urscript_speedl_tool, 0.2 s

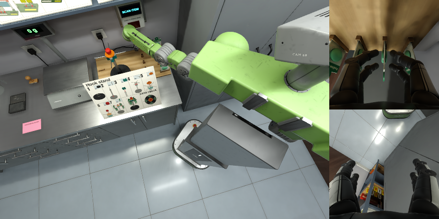R 829 890 514, 0 100 0, -81 0 58, 126, tips 18 -74 147, 18 74 147, -18 74 147, -18 -74 147. L -93 944 783, 57 81 15, -27 1 96, 24, tips 18 20 147, 18 -20 147, -18 -20 147, -18 20 146. Base. Camera 1032, -2 95 31, 100 2 0

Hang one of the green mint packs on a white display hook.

speedl(in_tool([0.000, 0.000, 0.000, 0.00, 0.00, 0.00]), a=5) # right
rq_move(0) # right
set_thumb([0.000, 0.000, 0.000]) # right
set_index([0.000, 0.000, 0.000]) # right
set_middle([0.000, 0.000, 0.000]) # right
set_ring([0.000, 0.000, 0.000]) # right
speedl(in_tool([0.000, 0.000, 0.000, 0.00, 0.00, 0.00]), a=5) # left
rq_move(226) # left
set_thumb([0.000, -0.005, 0.000]) # left
set_index([0.000, 0.000, 0.000]) # left
set_middle([0.000, 0.000, 0.000]) # left
set_ring([0.000, 0.000, 0.000]) # left
set_base([0.000, 0.000, 0.00])
